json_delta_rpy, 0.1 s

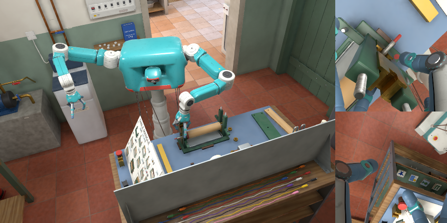R 329 -479 283, -1 0 -100, 9 100 0, 46, tips 0 -29 123, 96 0 109, 0 30 123, -96 0 109. L 471 151 182, 6 -21 -97, 28 -94 22, 43, tips 0 22 123, 77 0 121, 0 -34 125, -77 0 121. Base. Camera 1532 137 1292, -74 -4 -67, 3 100 -8

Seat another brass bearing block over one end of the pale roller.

{"right": {"grip": 0.37}, "left": {"position": {"x": -0.1, "y": 0.4, "z": 0.7}, "rotation": {"roll": -3.7, "pitch": -1.3, "yaw": 0.1}, "grip": 0.32, "thumb": {"thumb_x": 0.0, "thumb_y": 2.0, "thumb_z": -0.1}, "index": {"index_x": 3.5, "index_y": 0.0, "index_z": -1.8}, "middle": {"middle_x": 0.0, "middle_y": 0.3, "middle_z": -1.1}, "ring": {"ring_x": -2.0, "ring_y": 0.0, "ring_z": -1.3}}}
